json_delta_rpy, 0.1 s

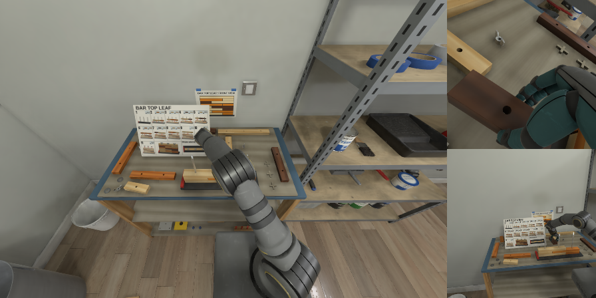R 565 182 93, 29 21 -93, 10 -98 -19, 36, tips 13 14 105, 17 62 105, 3 63 105. Base. Head 0 47. Camera 20 160 712, 68 0 -73, 0 -100 0

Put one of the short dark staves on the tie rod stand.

{"arm": {"position": {"x": -5.8, "y": -8.7, "z": 17.0}, "rotation": {"roll": -0.4, "pitch": 0.0, "yaw": 5.8}, "grip": 0.25, "thumb": {"thumb_x": 0.0, "thumb_y": 2.0, "thumb_z": -1.0}, "index": {"index_x": 0.0, "index_y": -1.0, "index_z": -1.0}, "middle": {"middle_x": -0.3, "middle_y": -1.5, "middle_z": -0.8}}}
